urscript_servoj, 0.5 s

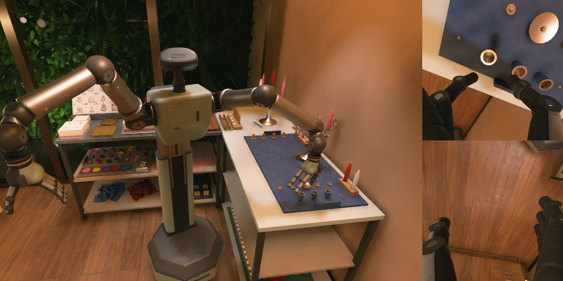R joints 149 17 121 83 40 61 67, 439 -632 360, 0 0 -100, 0 100 0, 126, tips 0 -75 145, 23 74 147, 0 74 147, -23 74 147. L joints 114 1 130 85 53 27 97, 558 470 124, 1 -2 -100, -5 100 -2, 43, tips 0 31 145, 23 -102 129, 0 -30 147, -23 -102 129. Torso joints 777. Base. Camera 1221 -414 914, -78 40 -48, 45 89 1
servoj([2.5987, 0.2944, 2.1187, 1.4495, 0.6909, 1.0570, 1.1767]) # right
rq_move(0) # right
set_thumb([0.000, -0.075, 0.145]) # right
set_index([0.023, 0.074, 0.147]) # right
set_middle([0.000, 0.074, 0.147]) # right
set_ring([-0.023, 0.074, 0.147]) # right
servoj([1.9974, 0.0163, 2.2648, 1.4831, 0.9239, 0.4687, 1.6858]) # left
rq_move(168) # left
set_thumb([0.000, 0.031, 0.145]) # left
set_index([0.023, -0.102, 0.129]) # left
set_middle([0.000, -0.030, 0.147]) # left
set_ring([-0.023, -0.102, 0.129]) # left
set_torso([0.777])
set_base([0.000, 0.000, 0.0000])

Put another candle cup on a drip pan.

servoj([1.9207, -0.0231, 2.2519, 1.5142, 0.9423, 0.3800, 1.6810]) # left
set_ring([-0.023, -0.102, 0.130]) # left
set_base([0.000, 0.000, -0.0001])
